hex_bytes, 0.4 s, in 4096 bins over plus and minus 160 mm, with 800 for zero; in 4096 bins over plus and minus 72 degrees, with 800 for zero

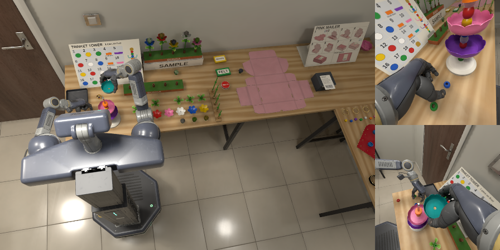R -314 1361 812, -22 93 -30, -81 0 58, 69, tips 15 7 124, 21 92 126, 4 91 125, -12 87 122, -28 87 110. L -482 1627 775, 35 91 -24, -58 0 -82, 28, tips 15 -17 124, 15 -77 125, 6 -44 74, -10 -40 66, -21 -39 59. Base. Camera 1685, 8 91 40, 100 -8 0

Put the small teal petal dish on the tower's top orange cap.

88F7F38348008008006F1800800800800800800800800800800800800800800800800800800800800800B49800800800800800800800800800800800800800800800800800800
